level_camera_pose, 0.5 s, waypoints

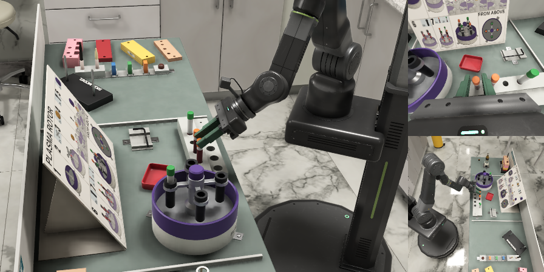R 23 820 1196, -76 64 -12, -15 0 99, 26. Base. Camera 932, 2 56 83, 100 -4 0
R506705549424564488485500599026 B500500500

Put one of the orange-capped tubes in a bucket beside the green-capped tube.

R506704549424564488485500599013
